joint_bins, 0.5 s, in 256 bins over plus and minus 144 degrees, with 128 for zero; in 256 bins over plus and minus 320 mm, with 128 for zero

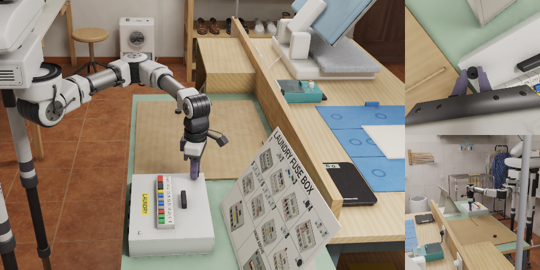R joints -50 92 87 116 88 91 -49, 680 -65 78, 1 0 -100, -30 -96 0, 23. Torso joints 657. Base. Camera 555 -1221 881, 11 86 -50, 99 -10 4

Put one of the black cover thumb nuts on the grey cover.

128 128 128 128 128 128 184 0 127 128 128 128
